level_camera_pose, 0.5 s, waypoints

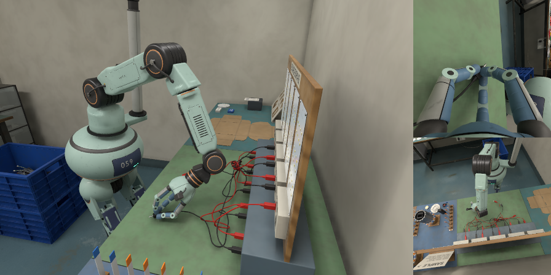R -164 532 603, -73 64 -22, -57 -40 72, 4, tips 0 -13 146, 4 2 142, -11 9 147. Base. Camera 556, 0 40 92, 100 1 0
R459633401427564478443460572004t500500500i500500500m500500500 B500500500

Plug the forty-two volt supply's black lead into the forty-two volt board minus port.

R460630401427564478443460572000t500506497i500501501m508489494
